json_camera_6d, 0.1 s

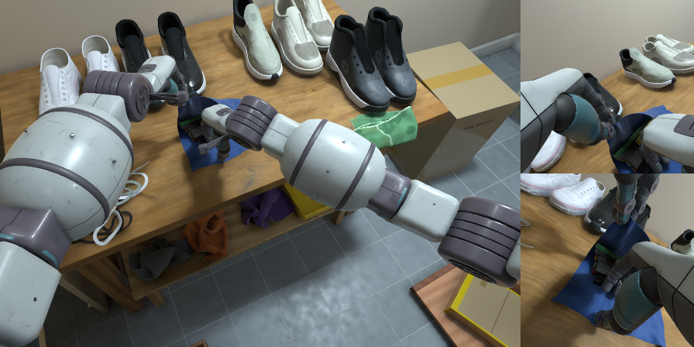R -111 -69 902, -12 51 85, -42 -80 42, 35, tips 21 30 153, 30 86 155, 6 86 154. L -188 -175 828, 17 29 94, 9 95 -31, 0, tips 21 -52 154, 30 -67 156, 6 -60 154. Base. Camera 1495, 1 -56 -83
{"right": {"position": [-0.111, -0.069, 0.902], "rotation": [-0.897, 0.312, -0.313, -0.425, -0.804, 0.416], "gripper": 0.035, "thumb": [0.021, 0.030, 0.153], "index": [0.030, 0.086, 0.155], "middle": [0.006, 0.086, 0.154]}, "left": {"position": [-0.188, -0.175, 0.828], "rotation": [0.981, -0.136, -0.139, 0.087, 0.946, -0.312], "gripper": 0.000, "thumb": [0.021, -0.052, 0.154], "index": [0.030, -0.067, 0.156], "middle": [0.006, -0.060, 0.154]}, "base": [0.000, 0.000, 0.000]}

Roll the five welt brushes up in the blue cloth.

{"right": {"position": [-0.110, -0.066, 0.905], "rotation": [-0.897, 0.314, -0.311, -0.426, -0.804, 0.415], "gripper": 0.038, "thumb": [0.021, 0.028, 0.153], "index": [0.030, 0.086, 0.155], "middle": [0.005, 0.086, 0.154]}, "left": {"position": [-0.184, -0.173, 0.824], "rotation": [0.979, -0.127, -0.159, 0.073, 0.949, -0.308], "gripper": 0.000, "thumb": [0.022, -0.067, 0.147], "index": [0.029, -0.054, 0.151], "middle": [0.006, -0.056, 0.152]}, "base": [0.000, 0.000, 0.000]}
